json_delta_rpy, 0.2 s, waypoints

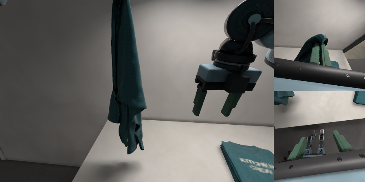R 407 -163 1322, 13 4 -99, 11 -99 -3, 70. L 572 107 1658, 86 -38 -35, -32 -92 23, 4. Base. Head 6 20. Camera 109 9 1481, 93 9 -34, 10 -99 0

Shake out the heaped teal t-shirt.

{"right": {"position": {"x": 9.4, "y": 6.0, "z": -45.0}, "rotation": {"roll": 2.4, "pitch": -9.9, "yaw": 7.5}}, "left": {"position": {"x": -8.4, "y": 3.2, "z": -18.0}, "rotation": {"roll": -12.6, "pitch": 13.7, "yaw": 6.4}, "grip": 0.00}, "base": {"forward": -0.6, "left": -0.2, "turn_left": 0.0}, "head": {"pan": 0.0, "tilt": 0.1}}
